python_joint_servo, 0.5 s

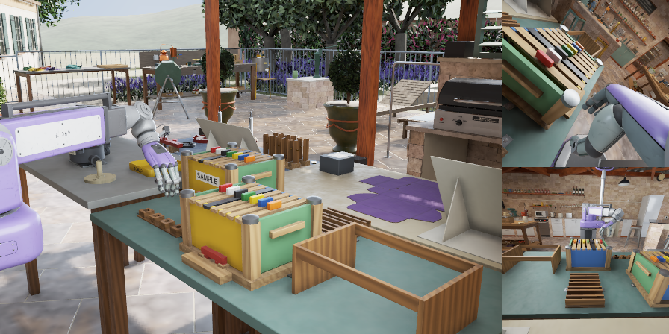R joints -25 88 64 -35 -102 108, 564 124 975, 0 0 -100, 7 -100 0, 55, tips 15 13 122, 21 83 123, 4 82 123, -13 84 120, -28 84 106. Torso joints 691. Base. Camera -146 -1085 1398, 62 74 -25, 76 -65 0
arm.servo_j([-0.444, 1.543, 0.064, -0.609, -1.772, 1.893])
arm.gripper.move(0.055)
arm.move_thumb(0.015, 0.013, 0.122)
arm.move_index(0.021, 0.083, 0.123)
arm.move_middle(0.004, 0.082, 0.123)
arm.move_ring(-0.013, 0.084, 0.120)
arm.move_little(-0.028, 0.084, 0.106)
torso.move(0.691)
base.move(0.000, 0.000, 0.000)

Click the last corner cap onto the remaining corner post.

arm.servo_j([-0.443, 1.524, 0.067, -0.604, -1.763, 1.912])
arm.move_middle(0.004, 0.083, 0.123)
arm.move_ring(-0.013, 0.083, 0.120)
